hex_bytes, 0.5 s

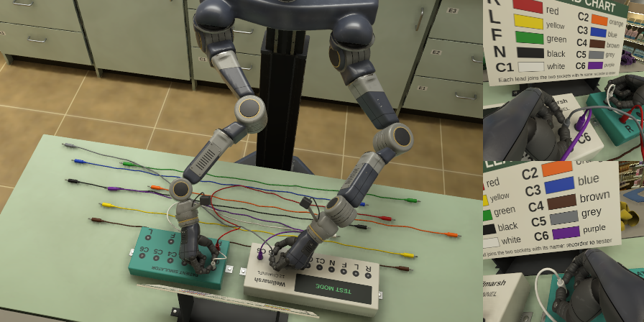R -68 1368 666, 65 68 -33, -43 -3 -90, 2, tips 20 35 107, 18 57 108, 6 45 63, -10 43 55, -22 42 51. L 95 1352 688, -71 68 17, 24 2 97, 1, tips 18 -35 106, 19 -57 108, 7 -45 63, -10 -43 56, -22 -42 51. Base. Camera 1427, 1 80 61, 100 -1 0

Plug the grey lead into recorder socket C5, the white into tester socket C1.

80D7FF7E28114DE7F2EB37EB7D98017F783F8028007F383F8047F68318027ED8238058067E67FC4E4810EF38048268077FB7BF80280080D83F801814833802819819800800800
